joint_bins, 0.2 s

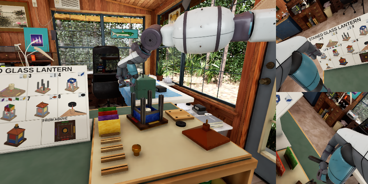R joints -20 128 59 91 91 -47 28, 894 -312 164, 10 2 -99, 97 21 10, 0, tips 24 45 133, 27 68 135, 9 56 78. L joints 144 45 -69 103 78 -100 55, 740 171 348, 0 0 -100, -100 0 0, 119, tips 22 14 152, 30 -130 154, 6 -130 154. Torso joints 280. Base. Camera 319 20 311, 79 -55 -26, -57 -82 0

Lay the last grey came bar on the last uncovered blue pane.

124 119 137 125 155 127 78 0 128 128 128 128 128 128 128 128 128 128 128 128 128 128 128 128 255 128 128 128 128 128 128 128 128 128 128 128 128 128
